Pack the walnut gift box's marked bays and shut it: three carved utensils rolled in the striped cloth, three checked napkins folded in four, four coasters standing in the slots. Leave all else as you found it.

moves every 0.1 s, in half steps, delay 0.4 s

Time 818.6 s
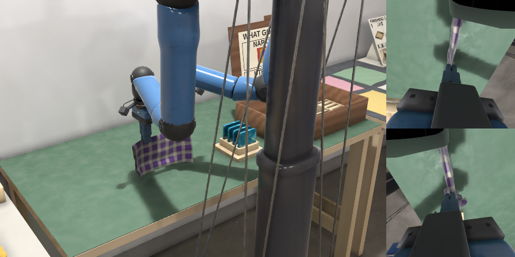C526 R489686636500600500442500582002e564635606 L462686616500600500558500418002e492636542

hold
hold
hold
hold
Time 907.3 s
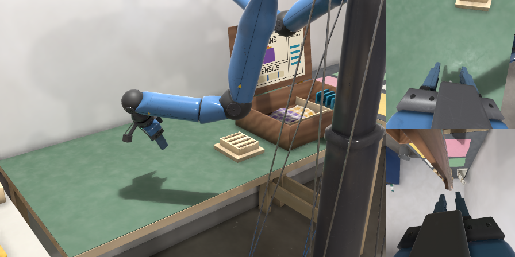C526 R590606776576550543443517580025e593601691 L474689618529584545561520423050e535635575

R515512507
R511506505
R506502502
hold
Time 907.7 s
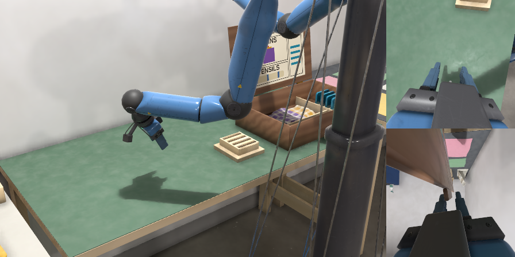C526 R596611778576550543443517581025e596604691 L474689618529584545561520423050e535635576

hold
hold
hold
R500500500500500500497
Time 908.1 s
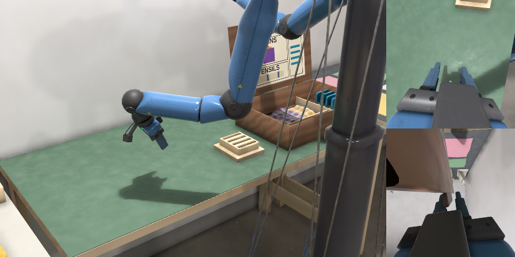C526 R598612779576550543443517580025e598605691 L474689618529584545561520423050e535635576

hold
hold
R502498501500500500497
hold
R500500500500500500497
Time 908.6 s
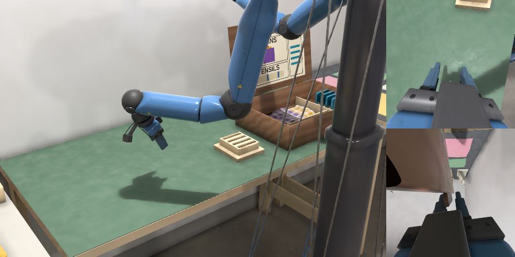C526 R597612779576550543443517580025e598605691 L474689618529584545561520423050e535635576

hold
R501500498500500500497
R501498498
R500498500500500500497
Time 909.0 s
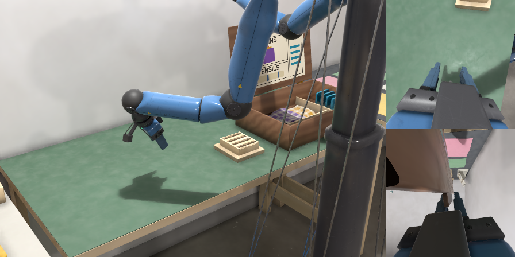C526 R598612779576550543443517580019e598605691 L474689618529584545561520423050e535635576

hold
R499500502500500500497
hold
hold
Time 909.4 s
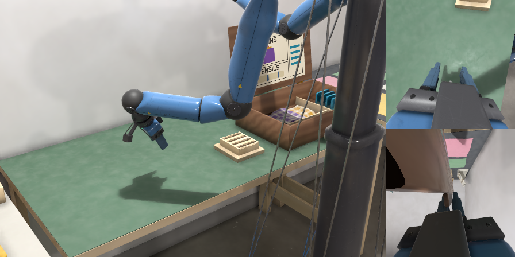C526 R598612779576550543443517580013e598605691 L474689618529584545561520423050e535635576

R499500502500500500507
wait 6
R503498497502500501500
R507498492503500503500
R514496481507500504500
R519494472508500507500
R526494464510500507500
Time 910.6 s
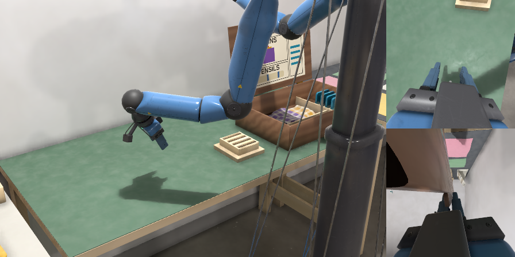C526 R598612779575550543443517580011e598605691 L474689618529584545561520423050e535635576

R532494458514502509500
R534496452515502511500
R536498450517500512500
R537502449517500512500
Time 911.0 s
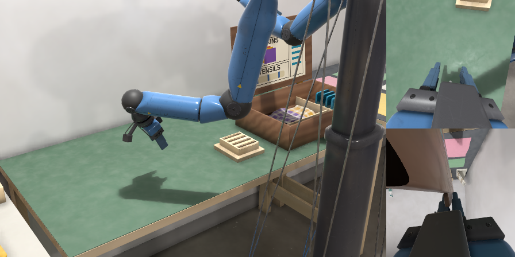C526 R601612775573550546442510581011e600610687 L474689618529584545561520423050e535635576

R537504449517502512500
R537508449517502512500
R537510449515502511500
R534512450515502511500
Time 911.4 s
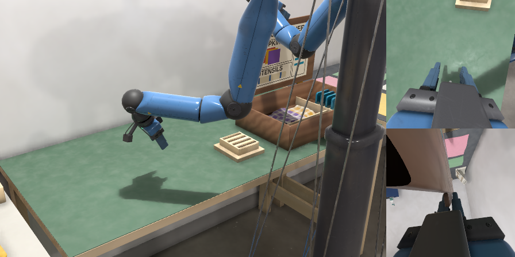C526 R608611764569550553442495581011e607620678 L474689618529584545561520423050e535635576

R534514452517500512500
R534518452517500512500
R534520452517502512500
R532524451517502514500
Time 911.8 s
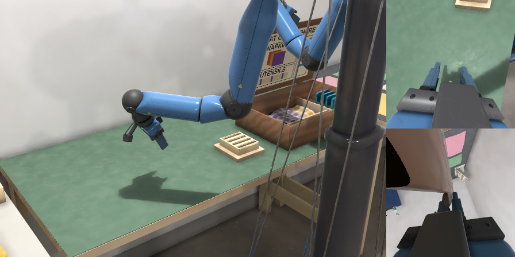C526 R616613753564549559443479580011e615628666 L474689618529584545561520423050e535635576

R531526453515500513500
R531528455515500511500
R531530455517502512500
R528532456517500514500
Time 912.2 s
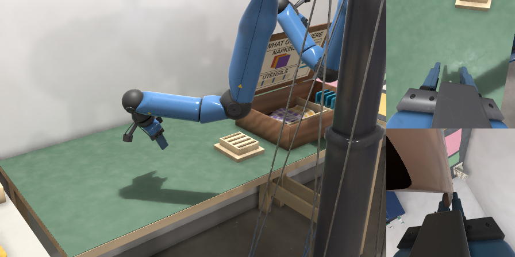C526 R624616742560546565446463576011e625634652 L474689618529584545561520423050e535635576

R528534458517500514500
R528536458515500511500
R526538458515500511500
R525540460517500514500
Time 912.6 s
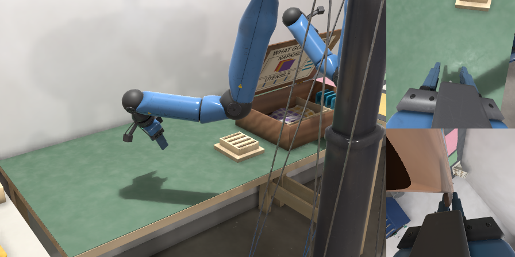C526 R631622732556543571450448570011e637637635 L474689618529584545561520423050e535635576

R524542461517500514500
R522544463517502514500
R521546465517502514500
R521548465515500511500
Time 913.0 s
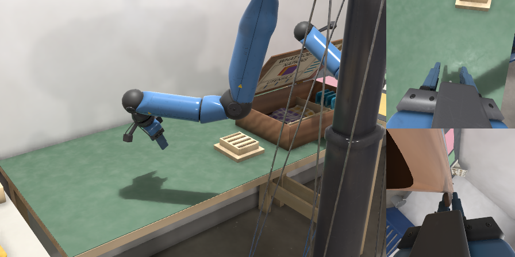C526 R638630723551538577455435562011e649634618 L474688618529584545561520423050e535635576

R521550467515500511500
R518550468517500514500
R518552470517500514500
R515554471517500514500
